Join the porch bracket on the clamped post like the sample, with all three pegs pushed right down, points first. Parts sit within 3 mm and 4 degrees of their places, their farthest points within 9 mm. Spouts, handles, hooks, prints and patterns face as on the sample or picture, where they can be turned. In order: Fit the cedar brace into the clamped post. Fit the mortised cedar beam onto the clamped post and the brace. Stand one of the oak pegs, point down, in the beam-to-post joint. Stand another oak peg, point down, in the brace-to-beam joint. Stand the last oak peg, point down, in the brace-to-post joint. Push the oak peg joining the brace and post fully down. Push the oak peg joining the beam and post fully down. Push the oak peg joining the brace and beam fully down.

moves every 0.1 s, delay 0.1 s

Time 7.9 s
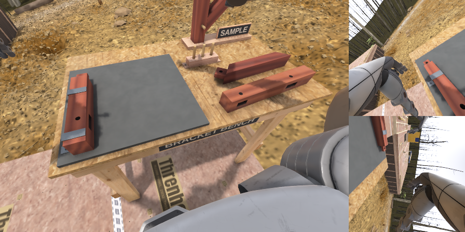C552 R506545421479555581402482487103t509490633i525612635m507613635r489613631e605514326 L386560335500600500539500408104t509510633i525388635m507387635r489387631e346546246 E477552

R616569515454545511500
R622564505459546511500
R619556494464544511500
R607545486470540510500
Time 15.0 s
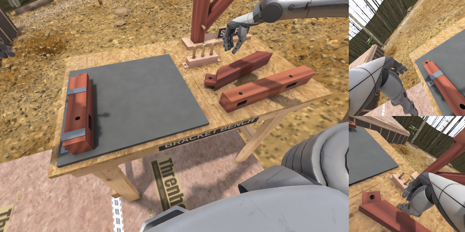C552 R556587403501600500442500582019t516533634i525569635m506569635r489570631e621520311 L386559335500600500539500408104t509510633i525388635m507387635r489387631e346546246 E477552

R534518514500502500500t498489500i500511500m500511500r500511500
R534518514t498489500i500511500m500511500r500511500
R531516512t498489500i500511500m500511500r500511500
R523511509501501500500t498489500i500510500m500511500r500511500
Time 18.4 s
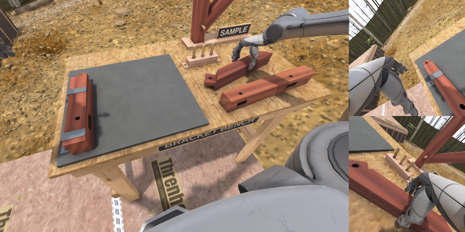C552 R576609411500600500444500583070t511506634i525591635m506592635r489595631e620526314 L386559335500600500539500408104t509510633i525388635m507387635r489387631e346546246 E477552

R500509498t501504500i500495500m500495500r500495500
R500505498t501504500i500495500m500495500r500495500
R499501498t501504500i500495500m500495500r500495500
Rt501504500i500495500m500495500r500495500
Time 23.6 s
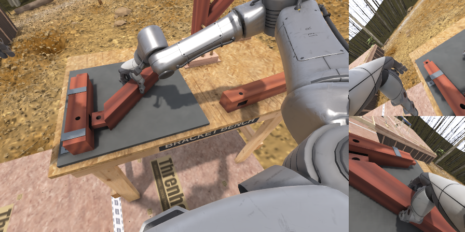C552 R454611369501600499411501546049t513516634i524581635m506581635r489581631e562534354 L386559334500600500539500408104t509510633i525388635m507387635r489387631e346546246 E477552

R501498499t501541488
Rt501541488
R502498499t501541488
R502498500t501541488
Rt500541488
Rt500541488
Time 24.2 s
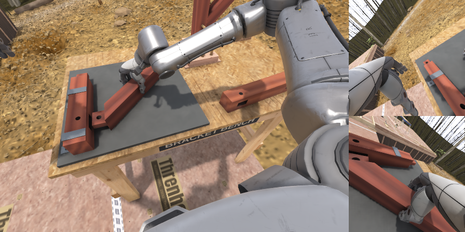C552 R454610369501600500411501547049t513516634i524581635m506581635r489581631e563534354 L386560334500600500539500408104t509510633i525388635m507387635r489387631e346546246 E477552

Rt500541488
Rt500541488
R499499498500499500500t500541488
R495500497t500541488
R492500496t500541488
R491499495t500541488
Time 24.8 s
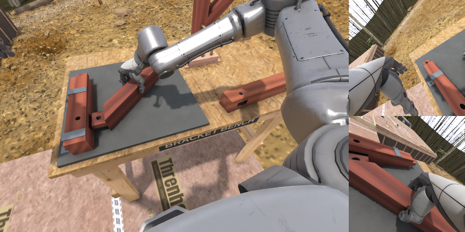C552 R453611369501600499411501546049t513516634i524581635m506581635r489581631e562534354 L386559334500600500539500408104t509510633i525388635m507387635r489387631e346546246 E477552

R492499496500502500500t500541488
R494499497500505500500t500541488
R495498497500510500500t500542488m500487497e491504502
R494498496500516501500t500542488i499479495m500488497e487505502
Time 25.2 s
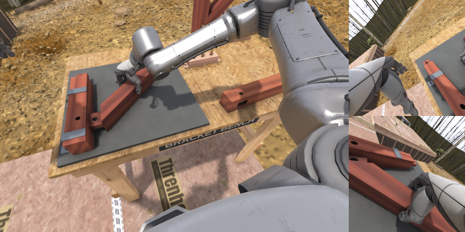C552 R450611368501600499412501548049t513514634i525579635m506580635r489581631e558535355 L386559334500600500539500408104t509510633i525388635m507387635r489387631e346546246 E477552

R492498496500520501500t500543487i498481495
R491498496500522500500t500544488i498483496
R490498497500521500500t501545488i497486496m498491498
R490498497500518500500t501546488r498494499
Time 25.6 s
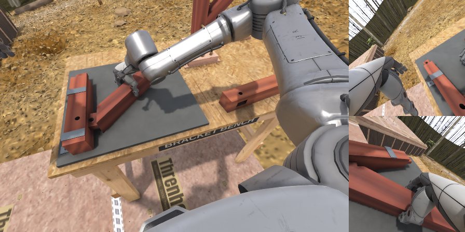C552 R448611367500600499424501565049t512511634i527575635m508578635r490582631e554537356 L386559334500600500539500408104t509510633i525388635m507387635r489387631e346546246 E477552

R488498496500515500500t501546488i497488497r498494499
R484499494500513500500t502546488m498491497
R480499493500511501500t505547488i496484495m498489496r498494499
R477498491500511501500t505547488
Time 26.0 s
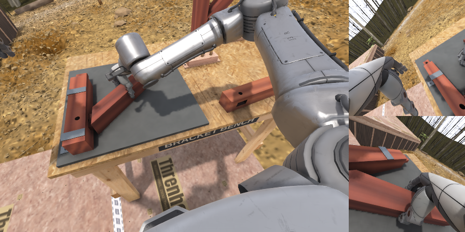C552 R444611366501600499431501573050t512510634i527573635m508579636r491584631e548538356 L386559334500600500539500408104t509510633i525388635m507387635r489387631e345546246 E477552

R477498489500512500500t505547488r497494499
R479498488500514500500t505548488r497494499e469501499
R482498487500515500500t505548488r497494499e472501499
R483498485499515501500t505548488r497494499e474503499
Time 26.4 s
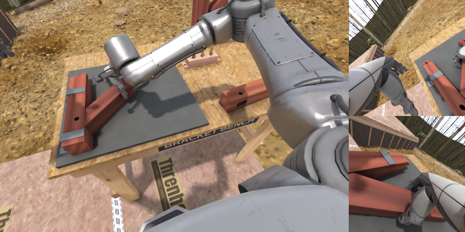C552 R439611364501600500434501575051t512509634i526573634m508580635r491586631e542538355 L386559334500600500539500408104t509510633i525388635m507387635r489387631e345545245 E477552

R484498484499516501500t505548488r497494499e473502498
R484498483499516501500t505548488r497494499e474503498
R483498483499515500500t505549488r497494500
Rt505549488r497494500
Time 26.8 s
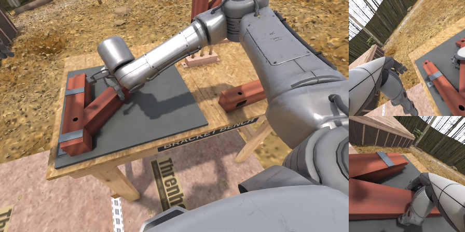C552 R436611363500600500439500580053t512508634i526573635m508582635r492590631e537538354 L385559334500600500539500408104t509510633i525388635m507387635r489387631e344545244 E477552

Rt505549488r497494500
Rt505549488r497494500
Rt505549488
R497498497500500500500t502526498i499492498m499493499r499497500
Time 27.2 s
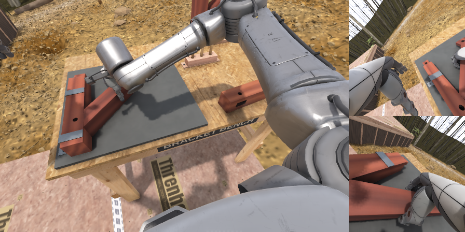C552 R436611363500600500440500580054t512508634i525573634m508582635r491591631e536539354 L385559334500600500539500408104t509510633i525388635m507387635r489387631e344546243 E477552

Rt500501500i501500500m500499500r501500500
R496499496501506499500t500499500i500499500m501500500r501501500
Rt500501500
Rr500499500
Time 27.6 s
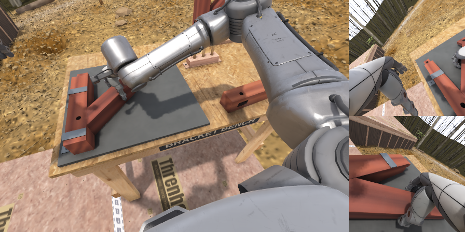C552 R438611364500600500437500577057t511504634i526573635m508581636r492590631e541539356 L386559334500600500539500408104t509510633i525388635m507387635r489387631e346546245 E477552

hold
Rt501510500i499499500m498497499r497516500
R500499499500499500500t500507501i499504501m498501500r497516500
R501498499500494500500t499499501i500517502m499513501r497513499
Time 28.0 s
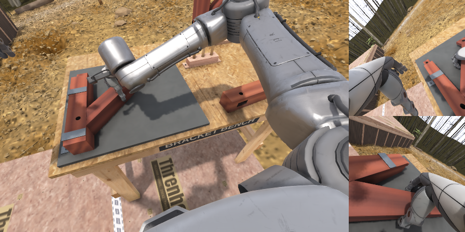C552 R437611364500600500439500580057t511504633i525573635m508582635r491594632e539539356 L386560334500600500539500408104t509510633i525388635m507387635r489387631e346546246 E477552

R503498499500490500500t499493500i500528501m499517501
R504498498500487500500t499491499i500527499m499522499r500502500
R505498498500486500500
R504497498500488500500t499497500
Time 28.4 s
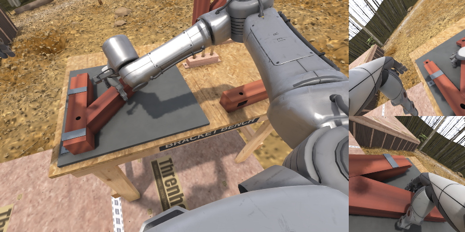C552 R438610364500600500430500571085t510498634i525601636m507600636r488607631e543539356 L386560334500600500539500408104t509510633i525388635m507387635r489387631e347546246 E477552

R503493498500492500500i500502500m500502500
R502487499
R502474499e501480497
R502461500e502471495
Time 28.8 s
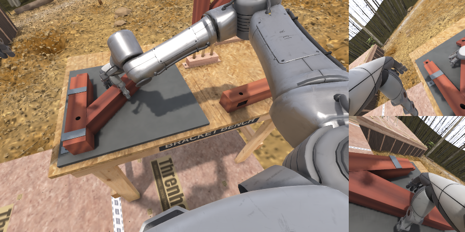C552 R439608363501600501421500562096t510495634i525607635m506607635r489608631e546536356 L386560334500600500539500408104t509510633i525388635m507387635r489387631e346546246 E477552

R512455504500501500500e513470494
R526460510499503500500e526474493
R540473516499504500500e537481492
R550488520500505500500e543492492
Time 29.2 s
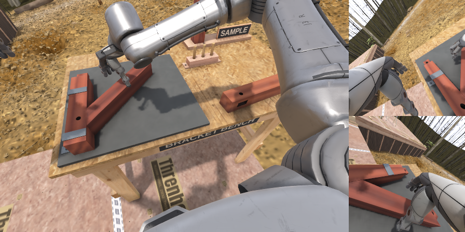C552 R443592365500600500422500563096t510495634i525607635m506607635r489608631e552525354 L386560334500600500539500408104t509510633i525388635m507387635r489387631e347546246 E477552

R554499522500505500500e546500491
R554502523500505500500e544503490
R553502522500505499500e542502488
R553501522500506499500e541501486
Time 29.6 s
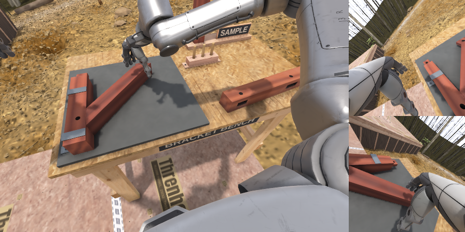C552 R464590374500600500427500568096t510495634i525607635m506607635r489608631e571523349 L386559334500600500539500408104t509510633i525388635m507387635r489387631e346546246 E477552

R554502520499506500500e540500483
R555502518500505500500
R556502515500505499500
R556502513500505499500
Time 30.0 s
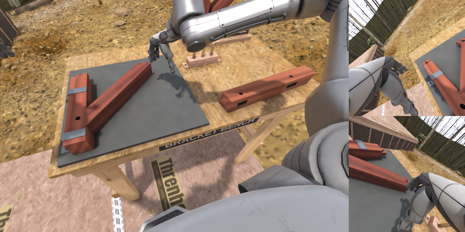C552 R486591383500600500433500574096t510495634i525607635m506607635r489608631e589523342 L386560334500600500539500408104t509510633i525388635m507387635r489387631e346546246 E477552

R556501509500506500500
R557501506500506500500
R558501504500506500500e533497470
R558502502500505499500
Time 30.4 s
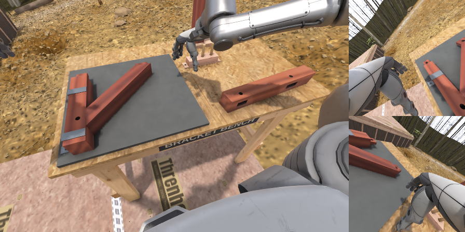C552 R509592387500600500439500579096t510495634i525607635m506607635r489608631e605524330 L386559335500600500539500408104t509510633i525388635m507387635r489387631e346546246 E477552

R557502499500505499500
R557502497499505499500
R557502496499506500500
R557501495500506500500
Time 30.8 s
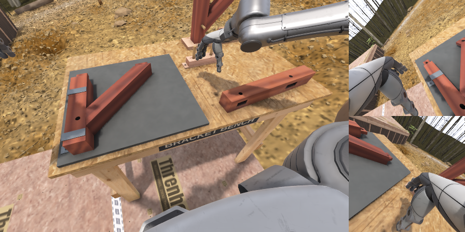C552 R533593387500600500445500583096t510495634i525607635m506607635r489608631e618523316 L386560335500600500539500408104t509510633i525388635m507387635r489387631e346546246 E477552

R557501493500506499500
R557501491500505499500
R556502490500505500500
R556501490500505500500
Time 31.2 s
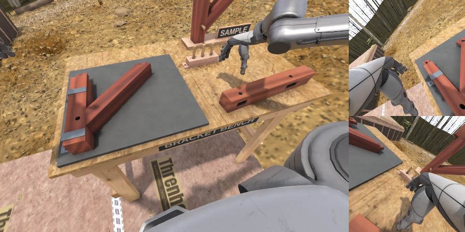C552 R556594385500600500451500587096t510495634i525607635m506607635r489608631e628522300 L386559335500600500539500408104t509510633i525388635m507387635r489387631e346546246 E477552

R556501489499506500500
R556501488499506499500e511502466
R553501487500505499500
R549501488500504500500
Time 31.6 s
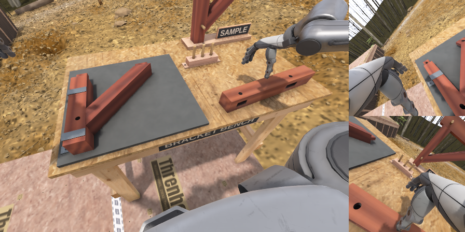C552 R579595381500600499458501591096t510495634i525607635m506607635r489608631e633522284 L386560335500600500539500408104t509510633i525388635m507387635r489387631e346546246 E477552

R539501490500504500500
R525500493500503499500
R512499496
R504498498
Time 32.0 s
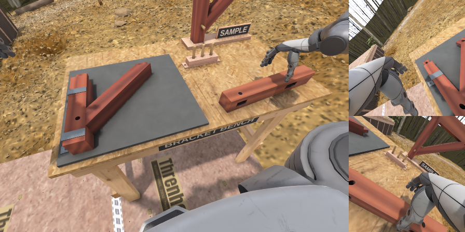C552 R595595377499600500463500593096t510495634i525607635m506607635r489608631e635522274 L386559335500600500539500408104t509510633i525388635m507387635r489387631e346546246 E477552

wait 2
R499499498
hold
R499500498t500502500i500498500m500498500r500498500
R499504499t501505500i500495500m500495500r500495500
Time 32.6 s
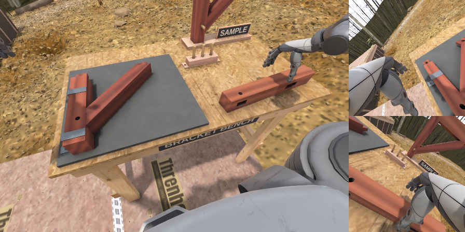C552 R597595377500600499463501593096t510495634i525607635m506607635r489608631e635522273 L386559335500600500539500408104t509510633i525388635m507387635r489387631e346546246 E477552

R499509499i500495500r500495500
R500515498500499500500t501504500i500495500m500495500r500495500
R500520498t501504500i500495500m500495500r500495500
R499522498500498500500t501505500i500495500m500495500r500495500
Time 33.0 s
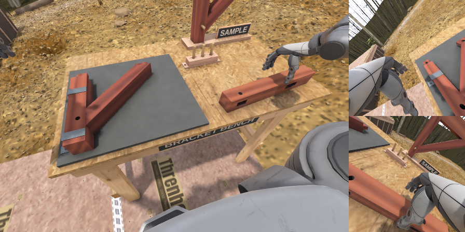C552 R597599377500600499463501593085t510500634i525601635m506602635r489602631e635521274 L386559335500600500539500408104t509510633i525388635m507387635r489387631e346546246 E477552

R499523498t501505500i500495500m500495500r500495500
R499522498501499500500t501505500i500495500m500495500r500495500
R500520499501499500500t501505500i500495500m500495500r500495500
R500515498t501505500i500495500m500495500r500495500
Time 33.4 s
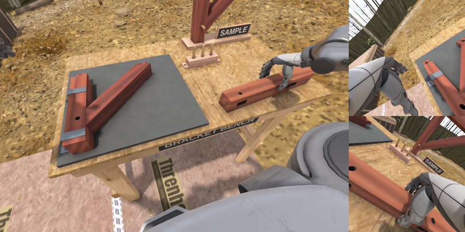C552 R596609377500600499461501592072t511506634i525595635m506595635r489595631e634521278 L386559335500600500539500408104t509510633i525388635m507387635r489387631e346546246 E477552

R500510498500499500500t501505500i500495500m500495500r500495500
R499505498t501504500i500495500m500495500r500495500
Rt501505500i501500500m500495500r500495500
Rt500502500i500499500m501500500r500495500
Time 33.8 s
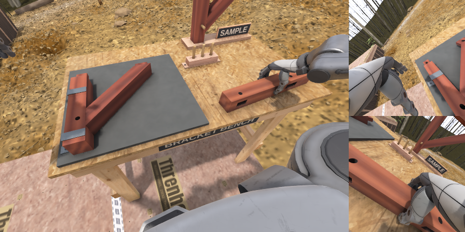C552 R596614376500600500460500592061t512512634i525589635m506589635r489589631e634522281 L386559335500600500539500408104t509510633i525388635m507387635r489387631e346546246 E477552

Rt501518498i499490499m500496499r500498500
Rt503533494i499481498m500491499r500496500
Rt503540490i499478496m500488498r500494499
Rt503539490
Rt504541489i498475495m500486497
Rt504541489
Rt504541489
Rt504541489
Rt504541489
Rt504541489
Rt503541489
R500497499t503541489
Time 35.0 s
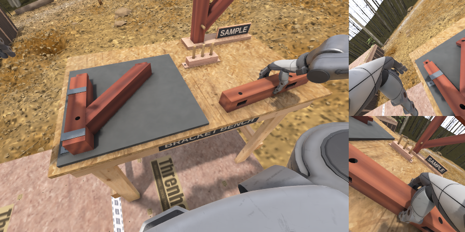C552 R596614376500600499460501592057t513515634i525587635m507588635r489588631e634522281 L386559335500600500539500408104t509510633i525388635m507387635r489387631e346546246 E477552

R500492499t503541489
R500482499t503541489e502502493
R499466499t503541489e503501487
R498452499t503541489e503500485
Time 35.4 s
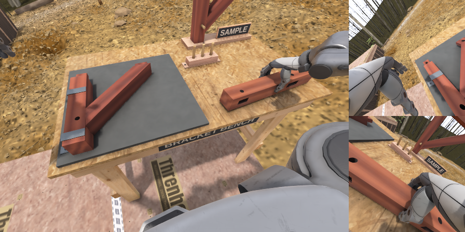C552 R597610376500600499460501592057t513514634i525587635m507588635r489588631e634522279 L386559335500600500539500408104t509510633i525388635m507387635r489387631e346546246 E477552

R497444499501500500500t503541489i498476496e502499486
R490445502t503541489e501500493
R476456507500500500500t503541489e498500510
R462468513t503541488e496499524
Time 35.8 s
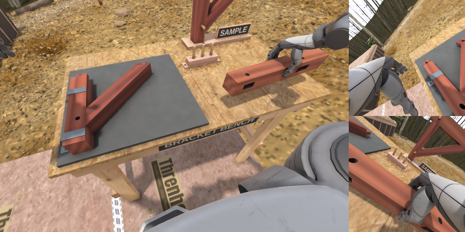C552 R594590377500600500460500592057t513514634i525587635m507588635r489588631e635522273 L385559335500600500539500408104t509510633i525388635m507387635r489387631e346546246 E477552

R451483517500501500500t503541488e493499535
R447493518t503541488
R446497517t503541489
R447497516501501500500t503541489
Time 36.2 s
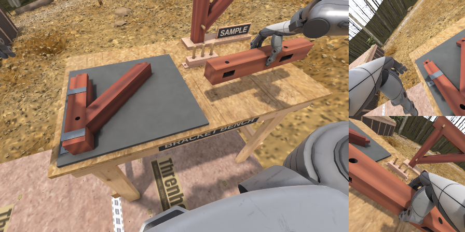C552 R575585384500600499461501592057t513514634i525587635m507588635r489588631e633522285 L386560335500600500539500408104t509510633i525388635m507387635r489387631e346546246 E477552

R448497516t503541489
R447497517t503541488
R446497517500501500500t503541488
R446498516t503541489
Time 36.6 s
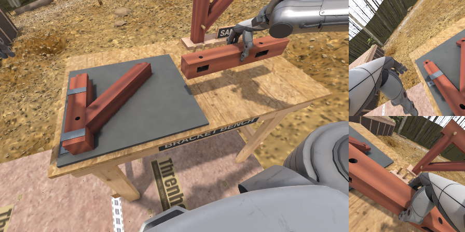C552 R553585392500600499462501593057t513514634i525587635m507588635r489588631e626521302 L386559335500600500539500408104t509510633i525388635m507387635r489387631e346546246 E477552

R447497516501501500500t503541489
R447497515t503541489
R446497513t503541488e464501541
R446496512501501500500t503541488e461500539
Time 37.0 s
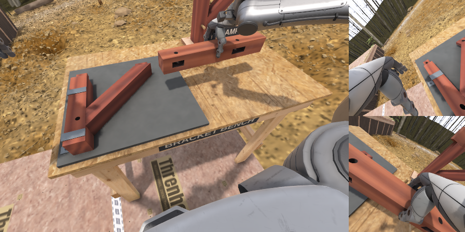C552 R532585399500600499464501593057t513514634i525587635m506588635r489588631e615523320 L386560335500600500539500408104t509510633i525388635m507387635r489387631e346546246 E477552

R446496512t503541489e459501537
R445497511t503541489e457502535
R445497510501501501500t503541488e455502532
R446497509t503541488e452503530
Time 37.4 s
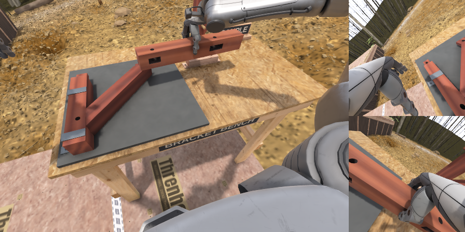C552 R509585405500600499465501594057t513514634i525587635m507588635r489588631e599523335 L386560334500600500539500408104t509510633i525388635m507387635r489387631e346546245 E477552

R446497509t503541489e451504527
R445496508501500500500t503541489e448503525
R445497507500501500500t503541488e447504522
R445497506t503541488e448504518
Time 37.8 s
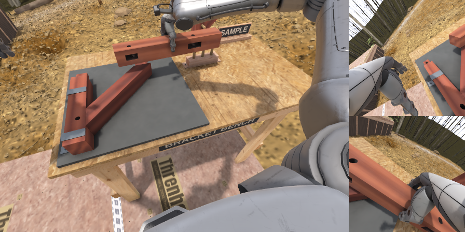C552 R487585409500600499466501594057t513514634i525587635m506588635r489588631e580524346 L386559334500600500539500408104t509510633i525388635m507387635r489387631e346546245 E477552

R446497505501501500500t503541488e447505515
R446496505t503541489e445505512
R446497505501501500500t502541489e443506509
R446497505t502541489e442507506
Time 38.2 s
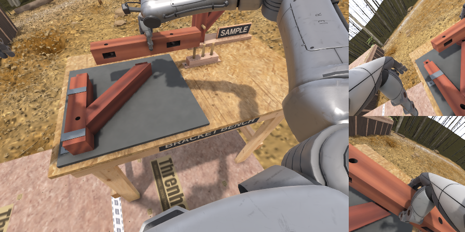C552 R464585412500600499467501594057t513514634i525587635m506588635r489588631e559525352 L386559334500600500539500408104t509510633i525388635m507387635r489387631e346545245 E477552

R445497505501501501500t502541488m499487497e441506502
R446498505t502541488
R447501505t502541489
R451509504501501500500t502541489
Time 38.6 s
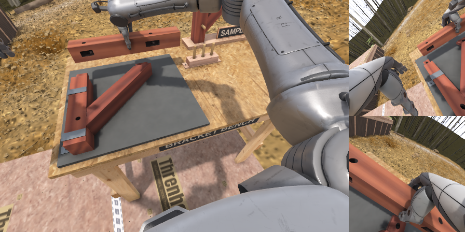C552 R442585415500600499468501595057t513514634i524587635m506588635r489588631e536527354 L386560334500600500539500408104t509510633i525388635m507387635r489387631e347546245 E477552

R463525503t502541488
R477540502t502541488e468530495
R492546502t502541488e484530498
R500541501t502541489e491528500
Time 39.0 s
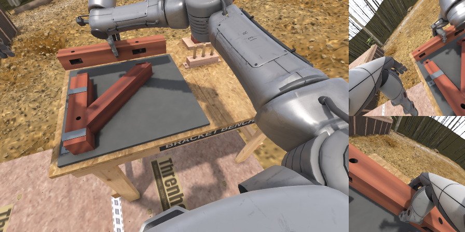C552 R427598416501600499469501595057t513515634i524587635m506588635r489588631e517536351 L386560334500600500539500408104t509510633i525388635m507387635r489387631e347546245 E477552

R504529500t502541489e497520500
R503517499t502541488e497513499
R503505499t502541488e497506499
Rt502541488
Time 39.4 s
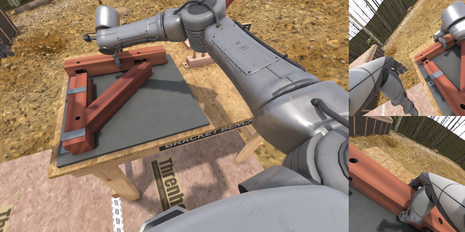C552 R427609416500600499469501595057t513514634i524587635m506588635r489588631e515543352 L386559334500600500539500408104t509510633i525388635m507387635r489387631e347545245 E477552

Rt502541488
Rt501541488i499476495
Rt501541488
Rt501541489
R503497499t501541489i499476496
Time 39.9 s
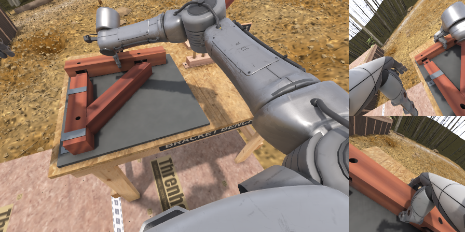C552 R427609416500600499469501595057t513514634i525587635m506588635r489588631e516544352 L386559334500600500539500408104t509510633i525388635m507387635r489387631e347545245 E477552

Rt501541489
R503497499t501541489
Rt501541488
Rt501541488
Rt501541488
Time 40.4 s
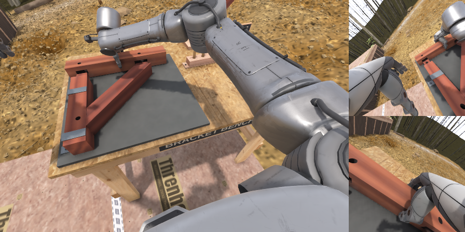C552 R428609416500600499469501595057t513514634i525587635m506588635r489588631e516544352 L386559334500600500539500408104t509510633i525388635m507387635r489387631e347545245 E477552

R503499497t501541488
R504502494t501541488
R505502492t501541488m500487497
R504499490t501541488
R504498489t501541488
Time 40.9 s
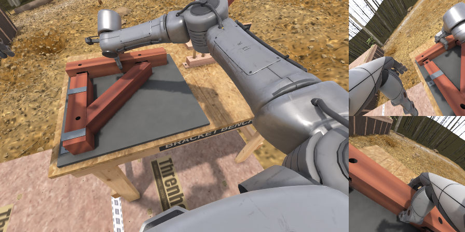C552 R429611415500600500469500595057t513514634i525587636m506588635r489588631e518544352 L386559334500600500539500408104t509510633i525388635m507387635r489387631e347545245 E477552

R505498489t501541488
R506498487t501541489
R507498483t501540489i498475495m500485497
R508498480t501539489r501493500
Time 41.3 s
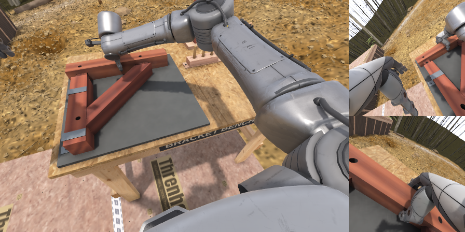C552 R430610411500600500469500595057t513516634i526588636m506589635r489589631e521543353 L386560334500600500539500408104t509510633i525388635m507387635r489387631e347545245 E477552

R508498479t500539489
R508499479t500539489i498474495e507495501
R508499479t500539489
R507498480t500539489r500493499
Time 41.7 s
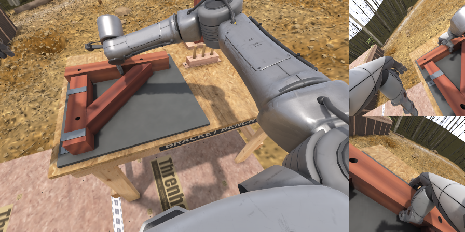C552 R432610404500600501469499595057t513516634i526589636m507589635r490589631e526541354 L386560334500600500539500408104t509510633i525388635m507387635r489387631e347545245 E477552

R507499482t500538489
R505499486t500538489
R504498489t503537489r499494500
Rt503536490m499482497r499494500
